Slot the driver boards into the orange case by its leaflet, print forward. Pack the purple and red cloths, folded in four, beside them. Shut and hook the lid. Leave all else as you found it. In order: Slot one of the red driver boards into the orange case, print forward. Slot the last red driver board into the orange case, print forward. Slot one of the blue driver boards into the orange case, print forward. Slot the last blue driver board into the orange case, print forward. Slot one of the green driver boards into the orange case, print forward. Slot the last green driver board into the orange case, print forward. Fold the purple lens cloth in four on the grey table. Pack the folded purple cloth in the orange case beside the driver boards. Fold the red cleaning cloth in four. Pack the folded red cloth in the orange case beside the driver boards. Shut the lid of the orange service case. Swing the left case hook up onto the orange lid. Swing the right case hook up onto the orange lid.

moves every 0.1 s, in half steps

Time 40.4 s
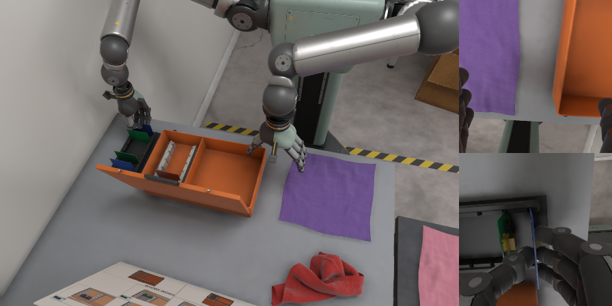C556 R404707422500600500528500596000t500492645i523507646m500507646r477507647e423607489 L517687367500600500404500528126t500576645i523426647m500426647r477426647e589597377

R504470501
R502464500
R502456500
R504446501
R507442497
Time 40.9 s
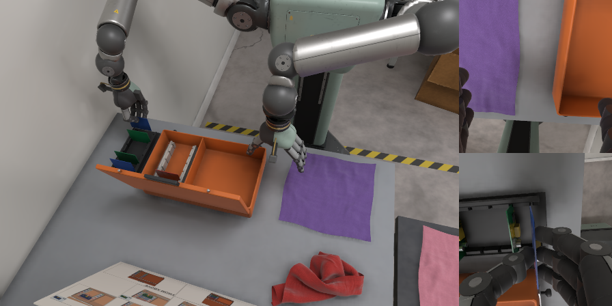C556 R404697422500600500528500596000t500492645i523507646m500507646r477506647e426602490 L517687367500600500404500528126t500576645i523426647m500426647r477426647e589597377

R508442494
R511454490e518466486
R514474485e515474481
R520488478
R528492468
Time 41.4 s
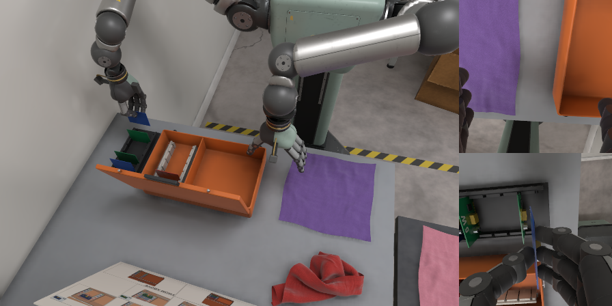C556 R407688418500600500528500596000t500492645i523507646m500507646r477506647e430595487 L517687367500600500404500528126t500576645i523426647m500426647r477426647e589597377

R534494459
R540496454
R540496452
R540496454
R538498453498498500500
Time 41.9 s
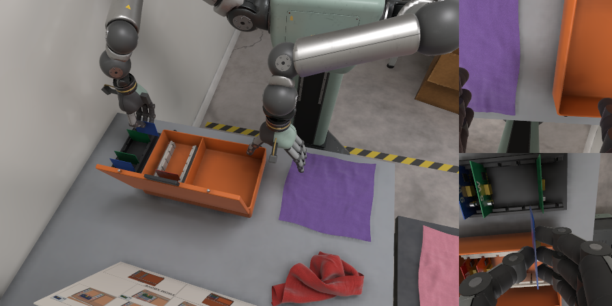C556 R417687406500600501528499596000t500492645i523507646m500507646r477506647e432592476 L517687367500600500404500528126t500576645i523426647m500426647r477426647e589597377

R538498453
R540498454
R542500450
R540502452
R538502453
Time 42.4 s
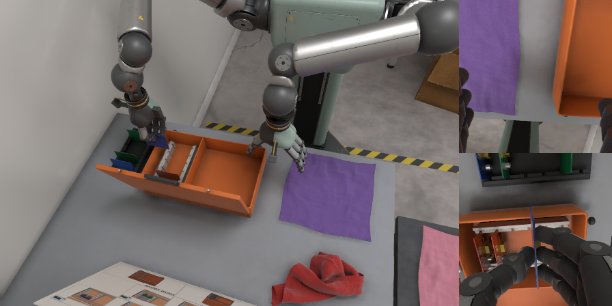C556 R427688393500600500527500596000t500492645i523507646m500507646r477506647e435590464 L517687367500600500404500528126t500576645i523426647m500426647r477426647e589597377

R534504459498498500500e504508456
R531504464e499516461
R525508471e496520466
R520512478e494520472
R513518487e493520476
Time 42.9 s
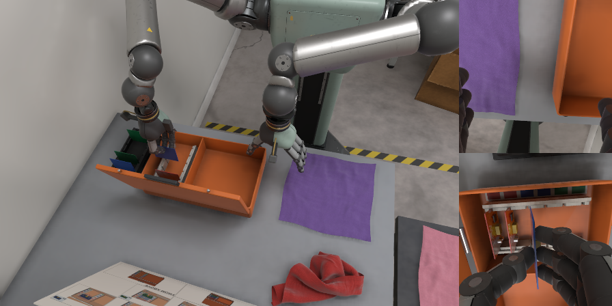C556 R434690383500600500527500596000t500492645i523507646m500507646r477506647e435593455 L517687367500600500404500528126t500576645i523426647m500426647r477426647e589597377

R510528492
R507534496
R507530497
R504524499
R504514501
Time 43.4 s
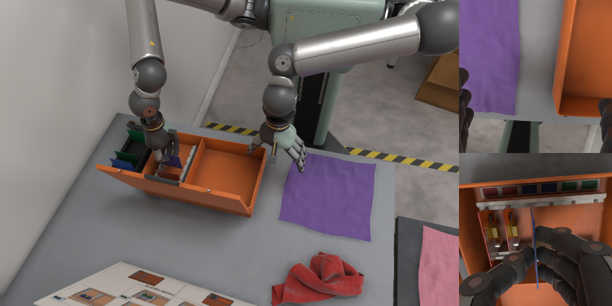C556 R435698381500600500527500596000t500492645i523507646m500507646r477506647e433597452 L517687367500600500404500528126t500576645i523426647m500426647r477426647e589597377

R501506502
R501500502
hold
Rm500496499r500495498
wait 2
R502498500500498500500
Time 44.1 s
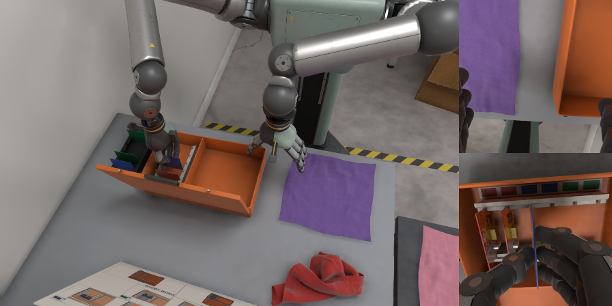C556 R435699381500600500527500596000t500492645i523508646m500507647r477506647e433598452 L517687367500600500404500528126t500576645i523426647m500426647r477426647e589597377

R502500500
R502504500
R502506500
R502506500
R502506500
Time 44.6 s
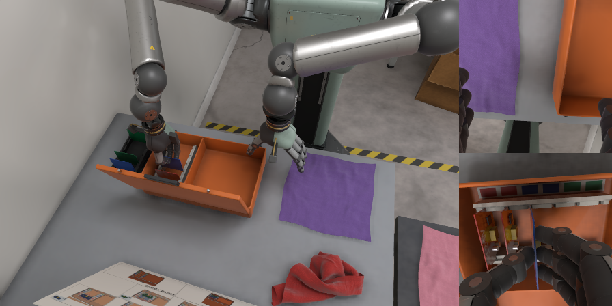C556 R435701381500600500526500597000t500492645i523508646m500507647r477506647e433598451 L517687367500600500404500528126t500576645i523426647m500426647r477426647e589597377

R501508502
R501508502
R502508500
R502508499
R501510496
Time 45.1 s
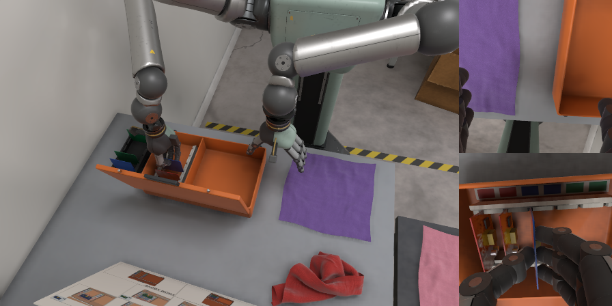C556 R435704381500600500526500597000t500492645i523508646m500507647r477506647e433600450 L517687367500600500404500528126t500576645i523426647m500426647r477426647e589597377

R501510496
R501510496
R502512499
R502512500
R502510500
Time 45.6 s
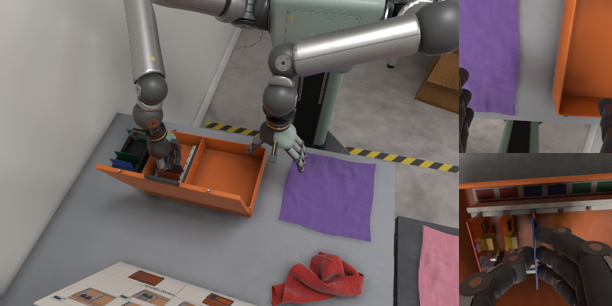C556 R435707380500600500526500597000t500492645i523508646m500507647r477506647e433601448 L517687367500600500404500528126t500576645i523426647m500426647r477426647e589597377

R502508500
R501504502
R503502503
hold
hold
R501500502t500506497i500497499m500497498r500497498
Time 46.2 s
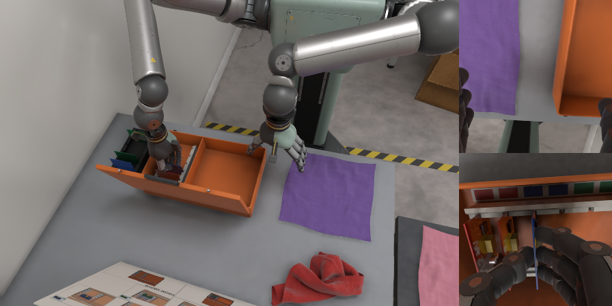C556 R435708380500600500526500597000t500492645i523507646m500507647r477507646e432602448 L517687367500600500404500528126t500576645i523426647m500426647r477426647e589597377

Rt500502499i500499499m500499499r500499499
R501498502t500499500i500501500m500501500r500501500
hold
Rt500499500i500501500m500501500r500501500
Rt500499500i500501500m500501500r500501500
Rt500497500i500503500m500503500r500503500
Rt500496500i500504500m500504500r500503500
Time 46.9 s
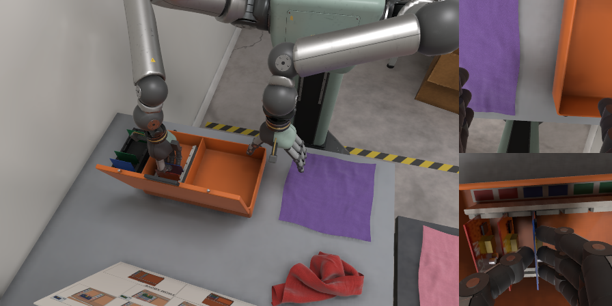C556 R435709380500600500526500597003t500489645i523510646m500510647r477509647e432602448 L517687367500600500404500528126t500576645i523426647m500426647r477426647e589597377

Ri500503500r500503500
Rt500498500i500501500
hold
R504492501r500501500
R504486501
R502478500
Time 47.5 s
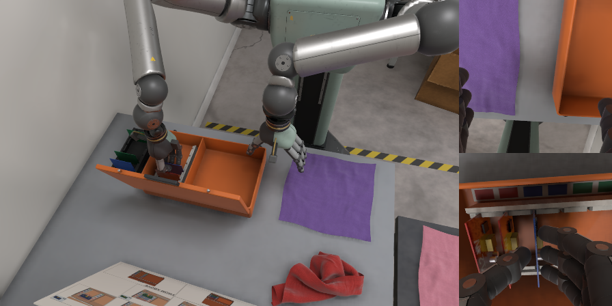C556 R435707380500600500526500597008t500486645i523512646m500512647r477512647e433601448 L517687367500600500404500528126t500576645i523426647m500426647r477426647e589597377

R500470502
R491462502
R483460504
R472470506
R464482506
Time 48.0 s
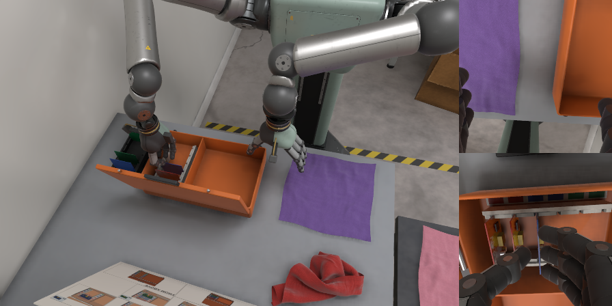C556 R431699380500600500526500597008t500486645i523512646m500512647r477512647e434598451 L517687367500600500404500528126t500576645i523426647m500426647r477426647e589597377

R459492507
R457496508e494510499
R455496510e495510497
R453496510501502502500e497508495
R451496509
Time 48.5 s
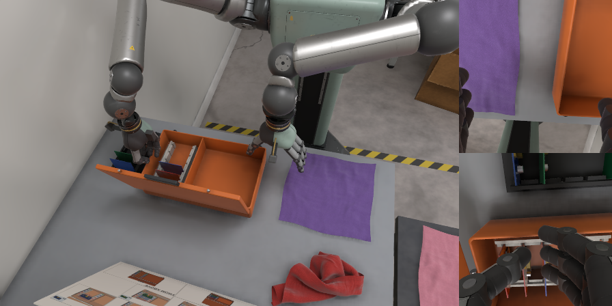C556 R418698382500600500526500596008t500486645i523512646m500512647r477512647e432599452 L517687367500600500404500528126t500576645i523426647m500426647r477426647e589597377

R451498509
R451498507
R451496509
R453496510
R453498508500502502500
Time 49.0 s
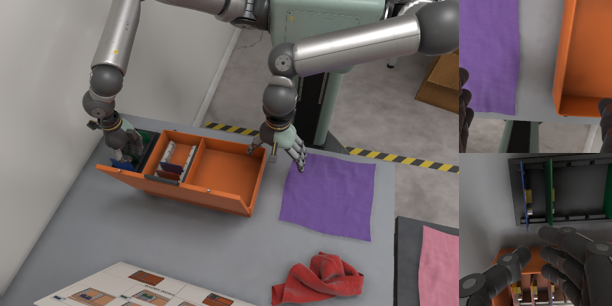C556 R404698384500600500527500596008t500486645i523512646m500512647r477512647e432601451 L517687367500600500404500528126t500576645i523426647m500426647r477426647e589597377

R459502507
R463504508
R470512505
R478518505
R486516505
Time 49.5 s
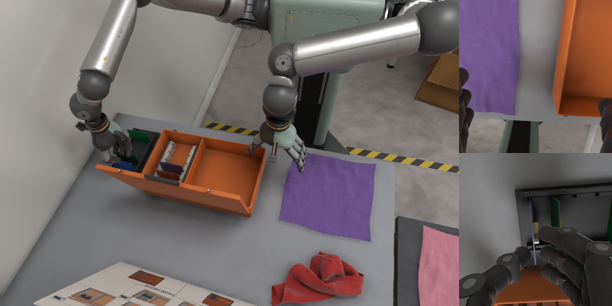C556 R395701385500600500528500596008t500486645i523512646m500512647r477512647e431604449 L517687367500600500404500528126t500576645i523426647m500426647r477426647e589597377

R493506503500500500500
R500502502
hold
hold
hold
R502500500
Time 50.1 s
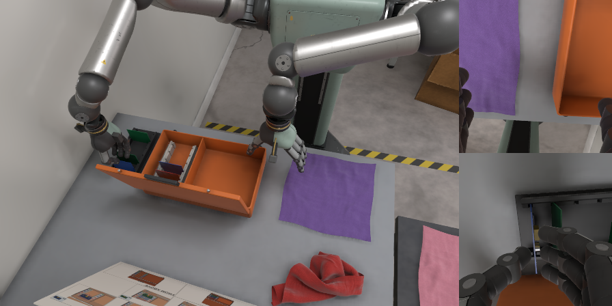C556 R394703385500600500528500596008t500486645i523512646m500512647r477512647e430605448 L517687367500600500404500528126t500576645i523426647m500426647r477426647e589597377

R500504500
R500508500
R502510500
R501512502
R503512503
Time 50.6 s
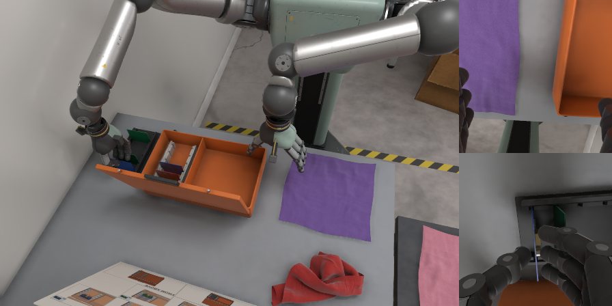C556 R393706385500600500528500596008t500486645i523512646m500512647r477512647e430606448 L517687367500600500404500528126t500576645i523426647m500426647r477426647e589597377

R504510501
R502508500
hold
hold
hold
Rt500504500i500498501m500496500r500497500
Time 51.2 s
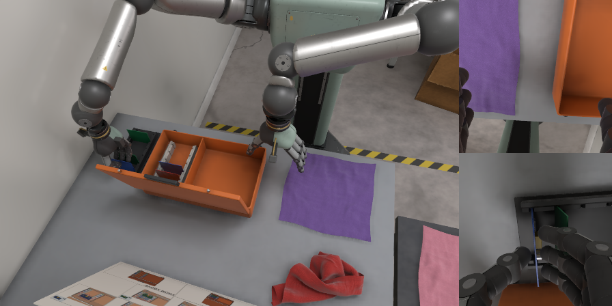C556 R393708385500600500528500596008t500486645i523512646m500512647r477512647e430607447 L517687367500600500404500528126t500576645i523426647m500426647r477426647e589597377

Rt500506500i500496501m500495500r500495500
Ri500495500m500495500r500495500
Rt500506500i500494500m500494500r500495500
Rt500502499i500498499m500499499r500499499
Rt500505498i500498499m500498499r500498499
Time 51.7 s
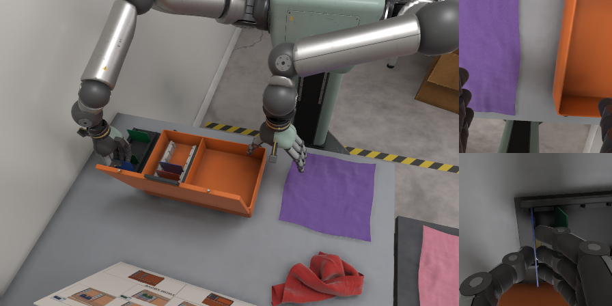C556 R393708385500600500528500596000t500491646i523508647m500508647r477508647e430607447 L517687367500600500404500528126t500576645i523426647m500426647r477426647e589597377

Rt500508496i500497498m500497498r500497498
Rt500509495i500496498m500496498r500496498
Rt500509496i500495498m500495498r500495498
Rm500495498
hold
R503496503
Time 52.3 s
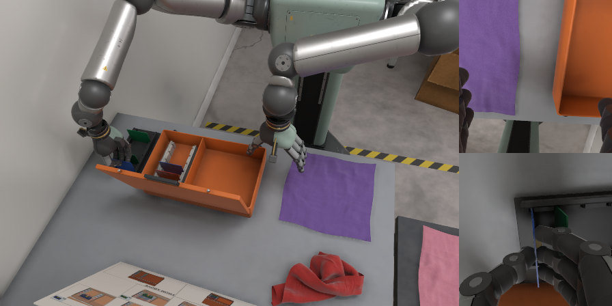C556 R393708385500600500528500596000t500492645i523507647m500507646r477507646e430607447 L517687367500600500404500528126t500576645i523426647m500426647r477426647e589597377

R503492503
R502486500
R502480500
R504474501
R504468501
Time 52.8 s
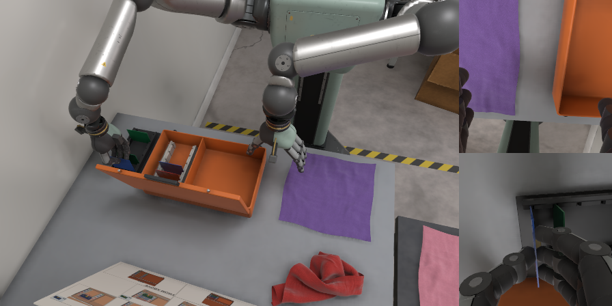C556 R393703385500600500528500596000t500492645i523507647m500507646r477507646e430605448 L517687367500600500404500528126t500576645i523426647m500426647r477426647e589597377

R503460503
R503452503
R506448501
R508444502e511484498
R514452503
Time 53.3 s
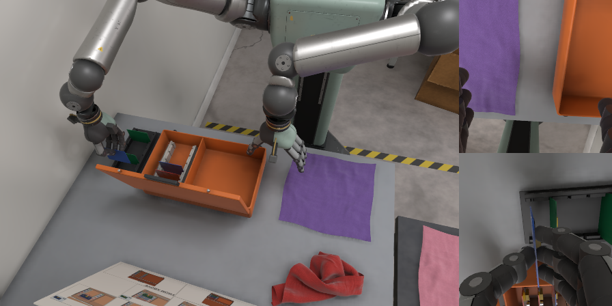C556 R394691385500600500528500596000t500492645i523507647m500507646r477507646e433600449 L517687367500600500404500528126t500576645i523426647m500426647r477426647e589597377

R518470502
R524482503
R536488504
R548492505
R556494505
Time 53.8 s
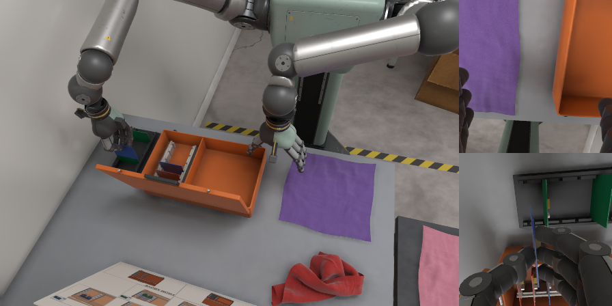C556 R403687386500600500527500596000t500492645i523507647m500507646r477507646e434596453 L517687367500600500404500528126t500576645i523426647m500426647r477426647e589597377

R558496505
R558496505
R556498505
R554500504
R556500505
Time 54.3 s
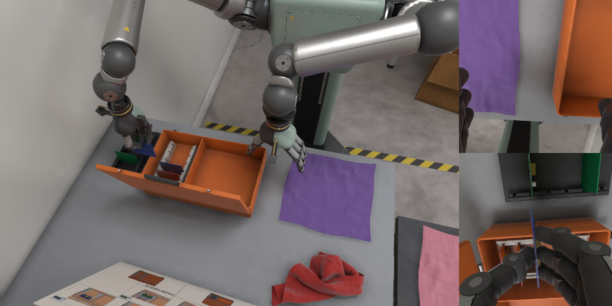C556 R418687387499600500527500596000t500492645i523507647m500507646r477507646e434594458 L517687367500600500404500528126t500576645i523426647m500426647r477426647e589597377

R558500505500500498500
R560500506
R558502505
R552504506498498500500
R546506505
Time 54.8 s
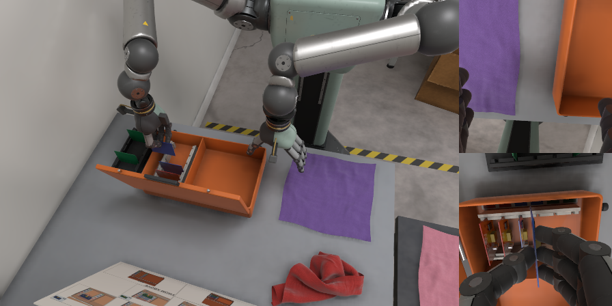C556 R432688388500600500527500596000t500492645i523507647m500507646r477507646e434593460 L517687367500600500404500528126t500576645i523426647m500426647r477426647e589597377

R536508504
R526512502e494512492
R518520502
R512530503
R508532502
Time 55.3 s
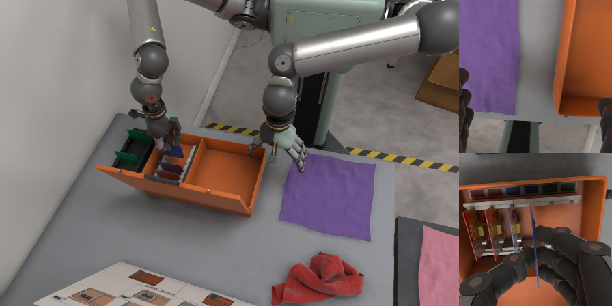C556 R437694389500600500526500596000t500492645i523507647m500507646r477507646e432595459 L517687367500600500404500528126t500576645i523426647m500426647r477426647e589597377

R505528503
R505522503
R503514503
R502504500
R502500500
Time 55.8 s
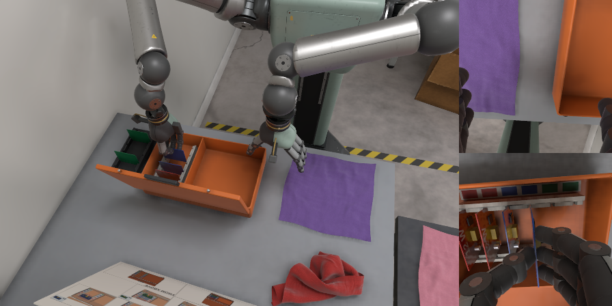C556 R437699389500600500526500596000t500492645i523507647m500507646r477507646e431597458 L517687367500600500404500528126t500576645i523426647m500426647r477426647e589597377

hold
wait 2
R500498500
R500500500
R502502500
R501504502
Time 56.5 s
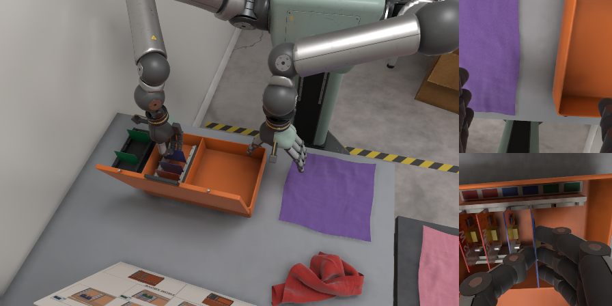C556 R437700388500600500526500596000t500492645i523507647m500507646r477507646e431598458 L517687367500600500404500528126t500576645i523426647m500426647r477426647e589597377

R501504502
R503506503
R504508501
R502508500
R500508498
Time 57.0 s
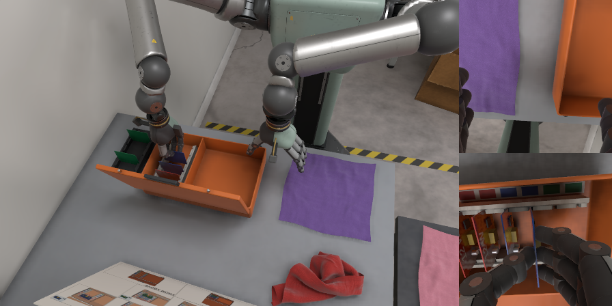C556 R437702388500600500526500596000t500492645i523507647m500507646r477507646e431599457 L517687367500600500404500528126t500576645i523426647m500426647r477426647e589597377

R500508498
R500510498
R502512499
R502512499
R500512498
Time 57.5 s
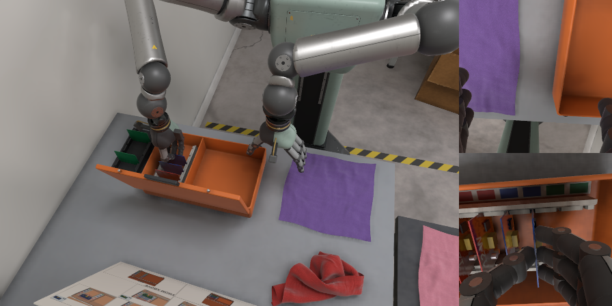C556 R437706388500600500526500596000t500492645i523507647m500507646r477507646e431600455 L517687367500600500404500528126t500576645i523426647m500426647r477426647e589597377

R502510500
R501510502
R501508502
hold
hold
Rt500504498i500497499m500497499r500498499
